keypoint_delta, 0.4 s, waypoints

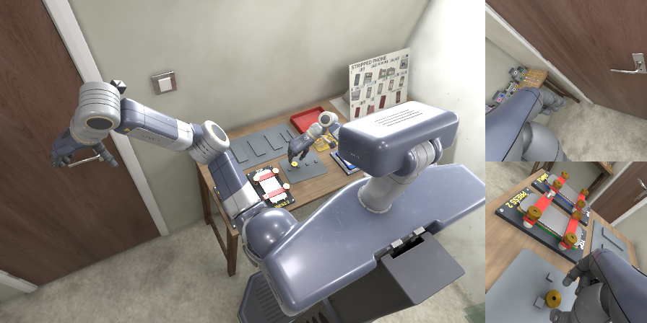R 286 1010 775, 0 100 0, -93 0 -36, 22, tips 15 21 125, 15 72 126, 6 43 74, -10 41 66, -22 39 59. L -347 552 408, 0 100 0, 98 0 -18, 96, tips 15 12 123, 21 -106 124, 4 -106 125, -13 -107 122, -28 -104 102. Base. Camera 1919, 3 80 60, 100 -4 0

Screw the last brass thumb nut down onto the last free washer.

R499529499496500498504500502t500500499i500500500m500500500l500500500 L500500500 B500500500
